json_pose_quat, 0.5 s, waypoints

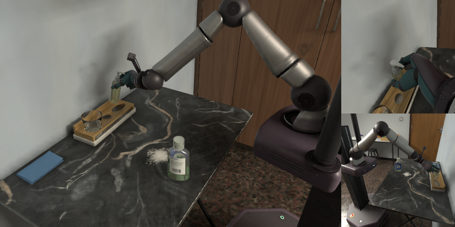R 735 246 928, 72 48 -50, 54 -84 -1, 31, tips 15 22 124, 24 66 125, 6 69 125, -10 43 56, -22 42 51. Base. Camera -175 869 1483, 58 -60 -54, -72 -69 0
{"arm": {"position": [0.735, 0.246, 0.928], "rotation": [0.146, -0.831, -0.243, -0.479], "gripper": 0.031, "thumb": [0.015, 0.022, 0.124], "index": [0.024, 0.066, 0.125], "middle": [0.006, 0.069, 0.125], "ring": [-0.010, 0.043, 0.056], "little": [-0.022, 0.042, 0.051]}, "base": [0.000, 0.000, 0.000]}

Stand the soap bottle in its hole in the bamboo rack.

{"arm": {"position": [0.733, 0.293, 0.888], "rotation": [0.195, -0.787, -0.321, -0.489], "gripper": 0.016, "thumb": [0.016, 0.039, 0.120], "index": [0.023, 0.059, 0.123], "middle": [0.006, 0.061, 0.122], "ring": [-0.010, 0.044, 0.055], "little": [-0.021, 0.041, 0.051]}}
